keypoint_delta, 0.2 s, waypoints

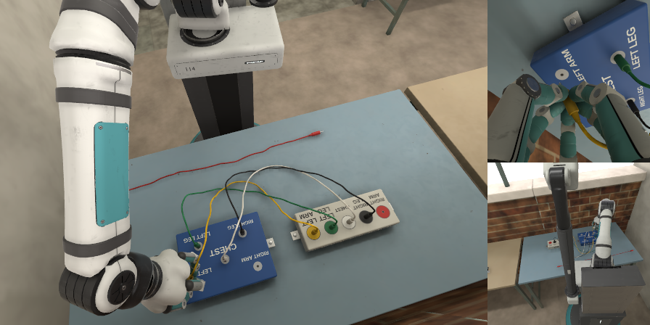R -151 590 16, 23 97 2, 89 -22 40, 10, tips 0 -15 143, 11 -2 146, 8 10 143, -7 8 144, -10 -3 146. Base. Camera 1522, -5 89 46, 100 5 0

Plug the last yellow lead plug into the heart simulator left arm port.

R503519483521494523502496514t500517489i467509473m484479480r519477477l532510473 B500500500
